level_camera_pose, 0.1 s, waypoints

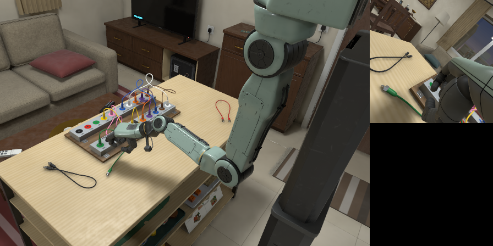R -211 853 972, -31 94 16, -92 -34 20, 7, tips 22 37 129, 24 75 131, 8 52 89, -13 49 79. Base. Camera 931, 5 58 81, 100 -9 0
R447713493469594516408466520007t500500500i500500500m500500500r500500500 B500500500

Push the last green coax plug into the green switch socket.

R449714493469595509409467526007t501500500i500499500r500500499
